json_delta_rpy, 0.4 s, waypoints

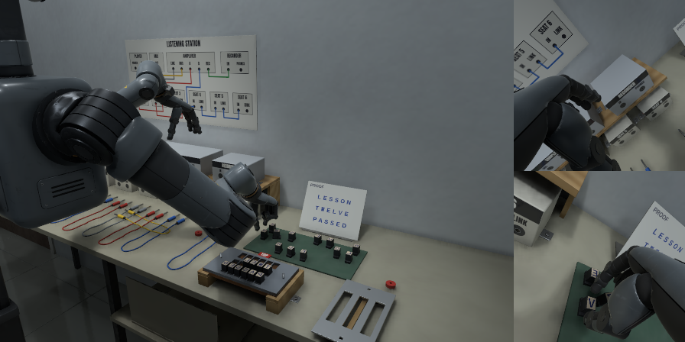R 650 -108 60, -1 0 -100, 99 -16 0, 14, tips 17 25 124, 25 67 125, 6 44 74, -13 40 67. L 584 169 345, 0 0 -100, -100 0 0, 96, tips 17 13 122, 29 -106 123, 6 -107 125, -18 -107 121. Base. Camera -225 -776 607, 75 59 -31, 61 -79 -1

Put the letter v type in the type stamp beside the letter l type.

{"right": {"position": {"x": 6.2, "y": -6.8, "z": -24.4}, "rotation": {"roll": 0.4, "pitch": -0.4, "yaw": -0.9}, "thumb": {"thumb_x": 0.1, "thumb_y": 0.4, "thumb_z": 0.0}, "index": {"index_x": -0.1, "index_y": 0.1, "index_z": 0.0}, "middle": {"middle_x": 0.0, "middle_y": 0.0, "middle_z": 0.1}, "ring": {"ring_x": -0.1, "ring_y": 0.0, "ring_z": -0.3}}, "left": {"position": {"x": -0.6, "y": -0.6, "z": 0.5}}}
